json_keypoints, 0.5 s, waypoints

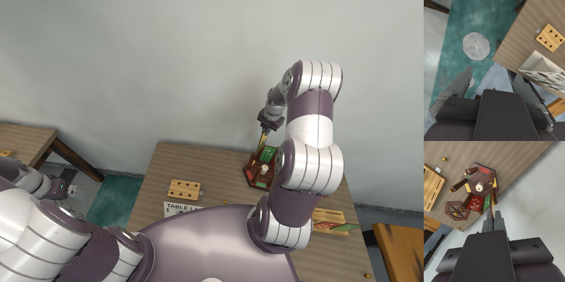R 451 -361 361, 6 -8 -99, 84 55 1, 6. L 280 420 406, -1 -1 -100, 0 -100 1, 94. Base. Camera 12 -15 1019, 55 -12 -83, -21 -98 0
{"right": {"points": [443.5, -350.7, 480.7, 439.6, -367.7, 361.3, 461.6, -353.4, 361.4]}, "left": {"points": [281.0, 420.2, 526.1, 279.9, 362.6, 406.4, 280.0, 476.6, 405.7]}, "base": [0.0, 0.0, 0.000]}

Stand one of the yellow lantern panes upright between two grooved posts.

{"right": {"points": [443.7, -351.1, 464.8, 442.4, -366.5, 345.4, 459.4, -355.4, 345.5]}, "left": {"points": [280.5, 420.5, 526.0, 279.6, 362.9, 406.3, 279.6, 476.9, 405.7]}, "base": [0.1, 0.1, 0.000]}
